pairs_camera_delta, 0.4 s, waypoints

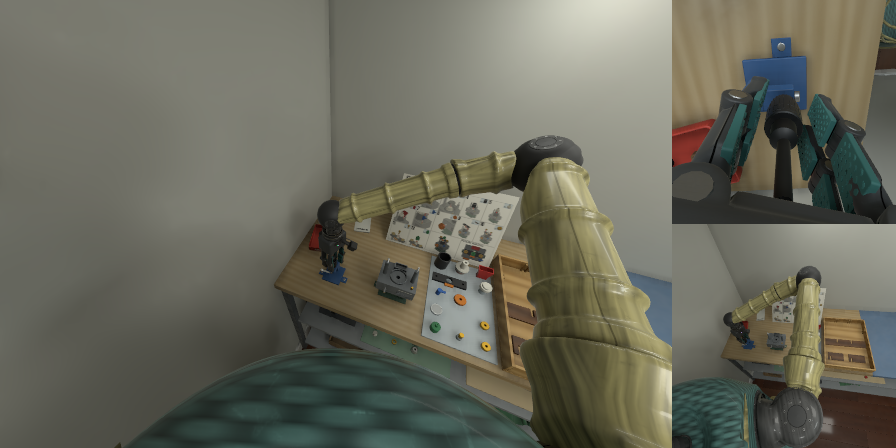R -11 133 814, 0 69 72, -68 53 -51, 38. Base. Head 3 46. Camera 1666, 0 -70 -72

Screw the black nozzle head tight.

position x=+0 y=+0 z=+0 rotation rx=+0.0 ry=-0.1 rz=-0.1 grip=-38 | base forward=+0 left=+0 turn_left=+0.0
